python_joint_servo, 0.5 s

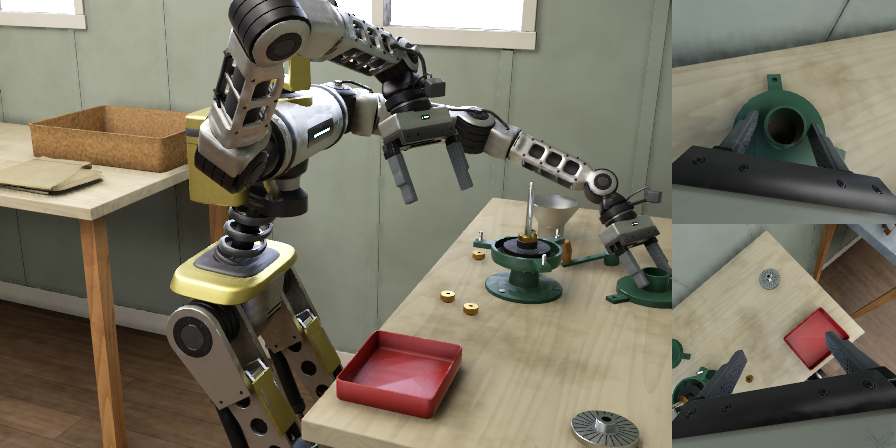R joints 149 32 -117 128 106 -82 -68, 366 -152 1092, 44 -25 -86, -50 -87 0, 110. L joints 80 31 -106 38 138 -35 128, 704 264 836, 58 -40 -71, -57 -82 0, 70. Torso joints 374. Base. Camera 637 -1287 1425, -34 88 -32, 93 36 0
right.servo_j([2.602, 0.561, -2.047, 2.230, 1.853, -1.432, -1.182])
right.gripper.move(0.110)
left.servo_j([1.398, 0.540, -1.847, 0.666, 2.401, -0.608, 2.240])
left.gripper.move(0.070)
torso.move(0.374)
base.move(0.000, 0.000, 0.000)

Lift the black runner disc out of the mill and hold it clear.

right.servo_j([2.603, 0.561, -2.047, 2.230, 1.854, -1.432, -1.182])
left.servo_j([1.501, 0.696, -1.917, 0.926, 2.331, -0.566, 2.354])
